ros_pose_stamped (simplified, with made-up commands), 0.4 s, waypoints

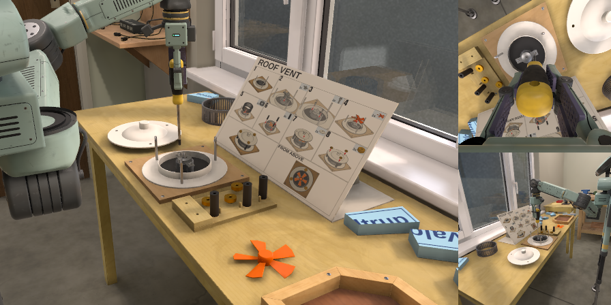R 630 338 252, 0 0 -100, 43 90 0, 35. Base. Camera 135 -740 568, 47 78 -40, 86 -51 1
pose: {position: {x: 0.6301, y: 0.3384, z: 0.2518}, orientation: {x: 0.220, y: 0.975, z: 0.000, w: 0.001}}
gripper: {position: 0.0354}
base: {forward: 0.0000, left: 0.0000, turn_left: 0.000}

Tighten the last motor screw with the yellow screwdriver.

pose: {position: {x: 0.6300, y: 0.3401, z: 0.2399}, orientation: {x: 0.159, y: 0.987, z: 0.000, w: 0.000}}
gripper: {position: 0.0260}
base: {forward: 0.0001, left: -0.0003, turn_left: 0.000}
